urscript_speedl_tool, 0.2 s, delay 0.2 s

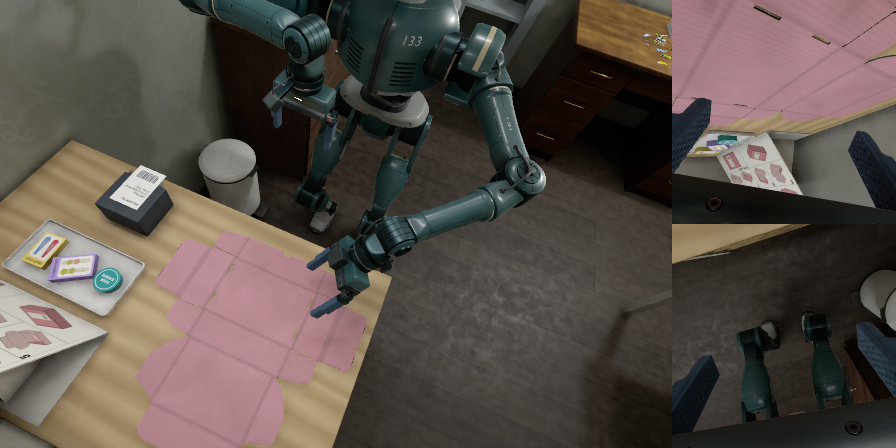R -7 556 543, 0 100 0, -90 0 43, 110. L 39 708 251, -66 70 -27, 9 -28 -96, 110. Base. Camera 1632, 10 86 50, 99 -12 0

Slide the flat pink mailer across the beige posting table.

speedl(in_tool([0.000, 0.000, 0.000, 0.00, 0.00, 0.00]), a=5) # right
rq_move(0) # right
speedl(in_tool([0.013, 0.061, -0.004, -0.21, 0.37, 0.58]), a=5) # left
rq_move(0) # left
set_base([0.000, 0.000, 0.00])
